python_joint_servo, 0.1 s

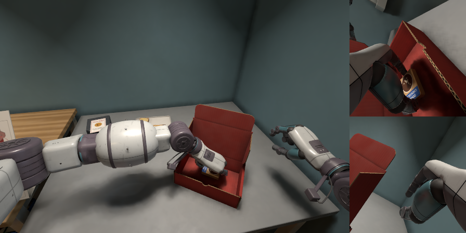R joints 25 33 11 128 40 -37 0, 697 -322 197, 74 18 -65, 62 17 76, 15, tips 22 33 153, 23 83 155, 9 54 93. L joints 95 32 -84 103 77 -43 -52, 682 -111 34, 44 -16 -89, 34 94 0, 46, tips 21 -12 153, 21 -101 155, 9 -56 78. Torso joints 429. Base. Head 5 34. Camera 228 8 601, 82 7 -56, 9 -100 0
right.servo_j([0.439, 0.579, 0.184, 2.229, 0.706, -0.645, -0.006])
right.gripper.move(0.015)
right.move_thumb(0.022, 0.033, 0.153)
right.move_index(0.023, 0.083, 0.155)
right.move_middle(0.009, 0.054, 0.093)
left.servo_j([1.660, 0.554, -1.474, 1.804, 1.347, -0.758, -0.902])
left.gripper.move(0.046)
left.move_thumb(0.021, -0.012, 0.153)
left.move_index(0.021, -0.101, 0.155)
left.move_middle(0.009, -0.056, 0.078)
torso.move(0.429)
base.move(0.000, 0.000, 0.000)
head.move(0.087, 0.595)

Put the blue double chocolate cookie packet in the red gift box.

right.servo_j([0.439, 0.579, 0.184, 2.229, 0.707, -0.644, -0.006])
right.move_thumb(0.021, 0.034, 0.153)
left.servo_j([1.652, 0.550, -1.475, 1.793, 1.341, -0.750, -0.910])
left.gripper.move(0.031)
left.move_thumb(0.022, -0.025, 0.152)
left.move_index(0.023, -0.089, 0.154)
